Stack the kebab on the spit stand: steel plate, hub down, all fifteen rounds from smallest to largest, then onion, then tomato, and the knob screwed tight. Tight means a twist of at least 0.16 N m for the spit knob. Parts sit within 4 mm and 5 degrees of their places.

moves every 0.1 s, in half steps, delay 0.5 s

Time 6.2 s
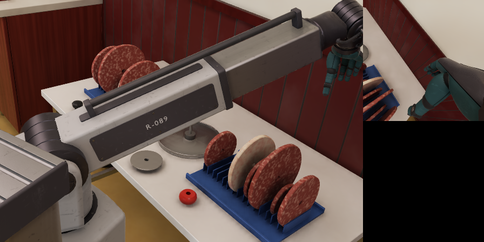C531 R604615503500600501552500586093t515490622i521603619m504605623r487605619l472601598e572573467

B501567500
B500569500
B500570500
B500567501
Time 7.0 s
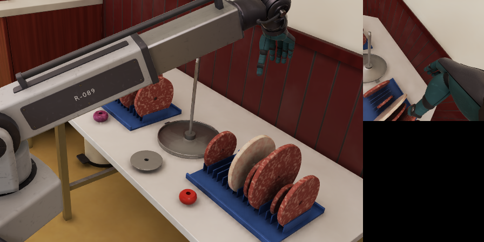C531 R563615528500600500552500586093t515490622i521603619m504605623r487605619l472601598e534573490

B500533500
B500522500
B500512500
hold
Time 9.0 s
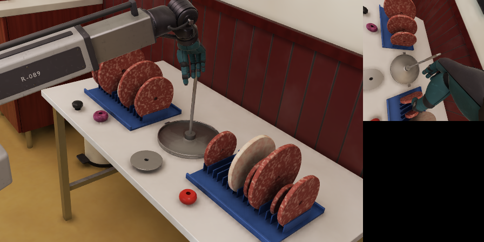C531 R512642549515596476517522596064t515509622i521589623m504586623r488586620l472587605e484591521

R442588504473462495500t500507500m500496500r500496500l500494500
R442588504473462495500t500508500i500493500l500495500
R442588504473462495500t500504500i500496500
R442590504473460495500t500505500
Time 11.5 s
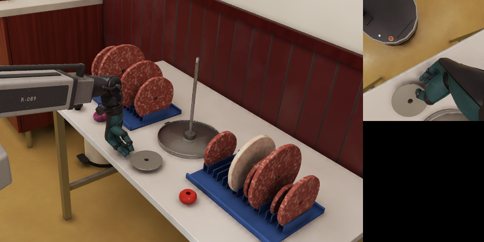C531 R468712550569561461446579530022t515529622i521566623m504566623r488567620l472568608e436652545

R502500501
Ri500503500
Ri500503500
hold
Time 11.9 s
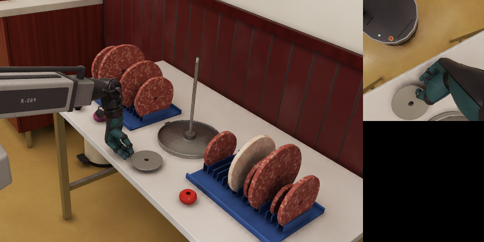C531 R468714549569561461446579530022t515529622i521566623m504566623r488567620l472568608e436654544

hold
hold
R506500496i500502500
R512500490
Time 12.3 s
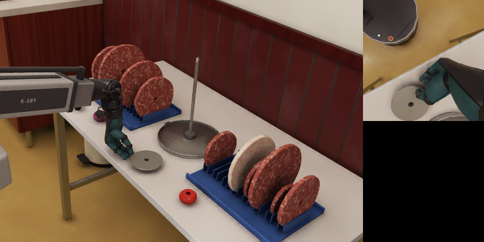C531 R468715549569562461446579530021t515529622i521565623m504566623r488566620l472568608e436654544

R517500488
R517502488
R517502488
R517500488
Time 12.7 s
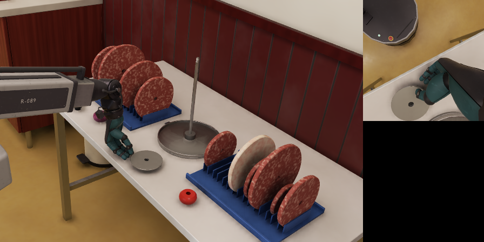C531 R468715549569561461446579530022t515529622i521566623m504566623r488566620l472568608e436654544

R517500488
R516500490
R510500494r500499499
hold
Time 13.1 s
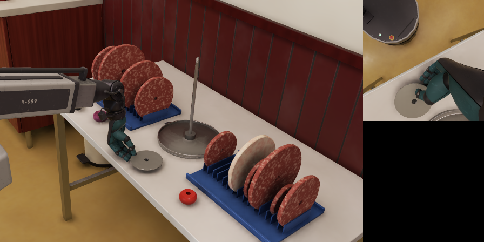C531 R470715547569562461446579530022t515529622i521566623m504566623r488566620l472568608e438654542

hold
R502502501r500499500
hold
Ri501501501r500498500
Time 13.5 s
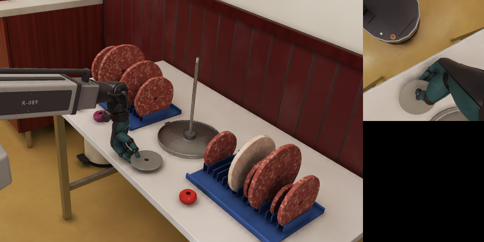C531 R474715544569562461446579530022t515529622i521566623m504566623r488567620l472568608e441654540

Rt500505500i500503501m500497500r500500499l500496500
Rt500506499i500503500m500495500r500501500l500494500
Rt500506500r500501500
Rt500505500m500495500l501501500
Rm500500499
Rt500504500m500501500
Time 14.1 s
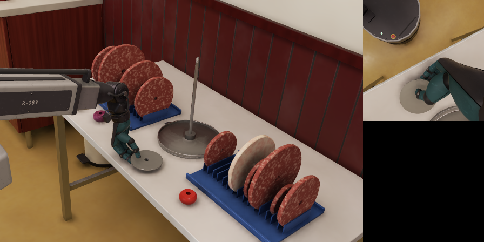C531 R474715544569561461446579530022t515529622i521566623m504566623r487567619l472568608e441654540

Rt500504500i500503501l500501500
Rt499504500
Rt499504500
Rt500504499i500504500
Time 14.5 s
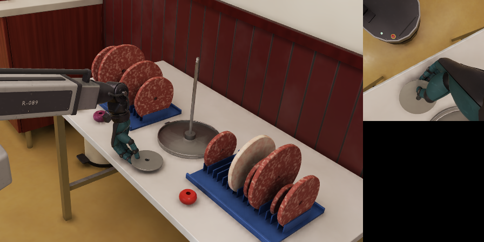C531 R474715544569561461446579530014t515535622i521566622m504562623r487568619l472564608e441654540

Rt501503498i500498500m500497499
Rt502514493i500491498m500494498r500498500l500499500
Rt504525485i499484496m500490496r500496499l500498500
Rt505529481i499481494m501489495r500495499
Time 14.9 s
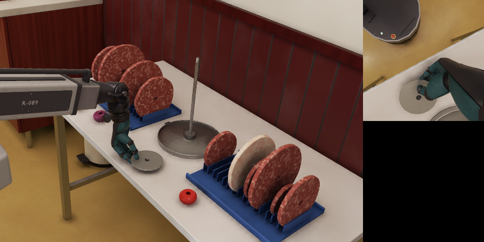C531 R474715544569561461446579530011t516539622i521566623m504564623r487568619l473567608e441654540

R502500501502498501500t505528482m501489495l500497500
Rt504527483
R502502501502500501500l500497500
Rl501497500
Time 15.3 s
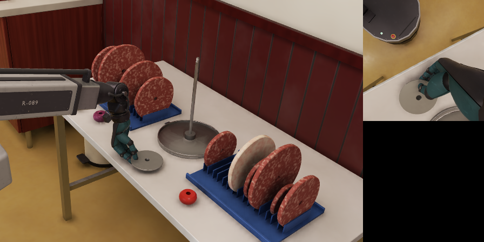C531 R474715544569561461446579530005t515544621i521565623m504563623r487567619l472566608e441654540

Ri500482494r501497500
Rl501497500
Rm500491496l500499500
Rr500497499
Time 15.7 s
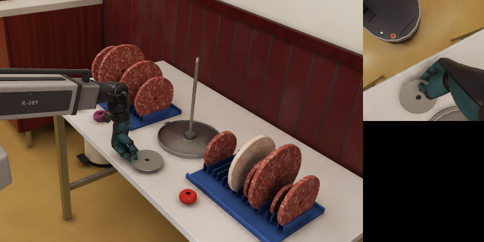C531 R474714544569561462446579530001t516546620i520563622m504561622r487564619l472564608e441654540

hold
R500500500500500500500
R500496500497500496500
R499488502494500490500t503526484l501499500
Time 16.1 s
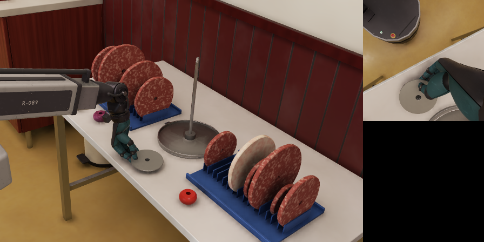C531 R474714544569561462447579530001t516546620i521562622m505560622r488563619l472562608e441654540

R496476503488500480500
R496464504483500471500
R495456506481500463500
R496450504476500459500t503524486m500489496l500498500
R496446504475500456500
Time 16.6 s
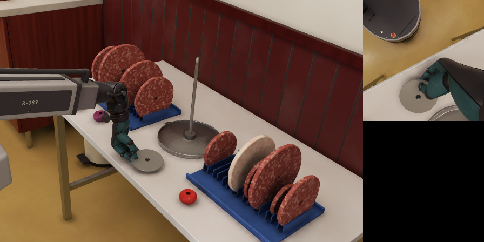C531 R474714544570560461448580529000t516546620i521562622m504560622r488562619l472562608e440654540

R500434509478498455500t503526484i499486496
R510418516481496457500t504527483
R523406521487492464500
R533400523492490471500
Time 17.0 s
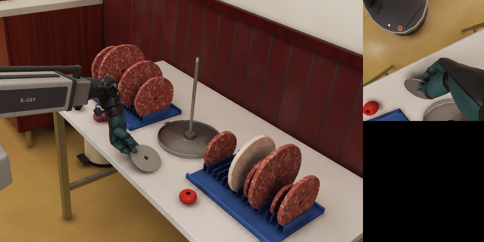C531 R474707544580541456465591520000t516547619i521561622m504561622r488562619l473561608e432653544

R537398523494488477500
R539400524495488479500
R540400527497486480500
R539400529497486480500
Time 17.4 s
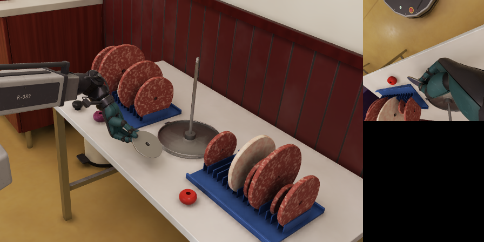C531 R474692546588508453494600505000t515545621i520559622m503561623r488561618l473559608e422653550

R542398528497486480500
R542402528497486480500
R545406532497486480500
R548408538496484482500
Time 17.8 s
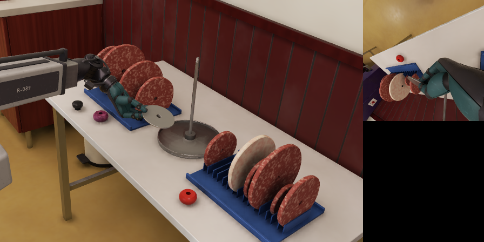C531 R480673550591493459509600502000t515545621i520559622m503561623r488561618l473559608e423642552

R554416548494482481500
R560430558491480482500
R564452564489478486500
R559472566489478490500
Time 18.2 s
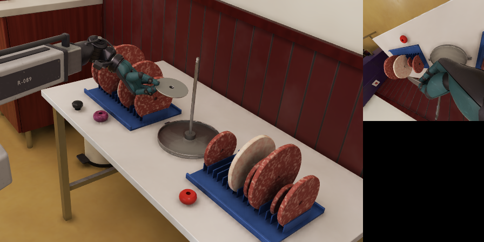C531 R490649558593479470522597501000t515545621i520559622m503561623r488561618l473559608e426630554

R548488556491482495500
R534496540493488496500
R520500523496492498500
R510500512
